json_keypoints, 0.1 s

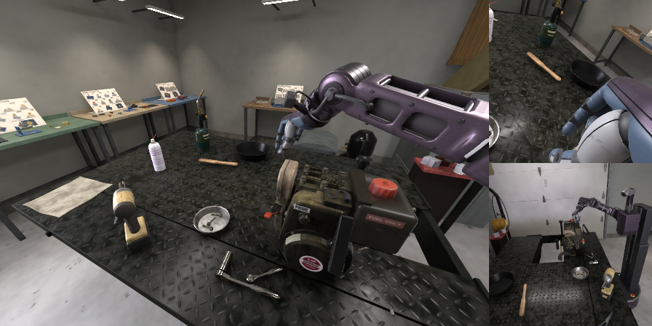R 566 78 400, -5 31 -95, 91 40 8, 8, tips 13 24 104, 13 54 105, 5 37 62, -8 34 56, -18 33 50. Base. Head 19 29. Camera 139 28 588, 83 28 -49, 32 -95 0
{"arm": {"points": [572.9, 41.1, 514.0, 553.5, 72.7, 399.0, 579.3, 84.0, 401.2], "thumb": [12.6, 24.3, 104.2], "index": [12.7, 53.7, 105.1], "middle": [5.3, 36.7, 62.4], "ring": [-8.4, 33.8, 55.7], "little": [-17.8, 32.9, 50.5]}, "base": [0.0, 0.0, 0.000], "head": [0.329, 0.505]}

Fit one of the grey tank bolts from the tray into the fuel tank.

{"arm": {"points": [571.8, 40.5, 514.5, 552.1, 72.0, 399.5, 578.6, 83.5, 401.8], "thumb": [12.5, 23.8, 103.9], "index": [12.3, 54.2, 105.1], "middle": [5.2, 36.6, 61.6], "ring": [-8.5, 33.8, 54.9], "little": [-17.6, 33.0, 49.9]}, "base": [-12.4, 57.5, 0.050], "head": [0.326, 0.507]}
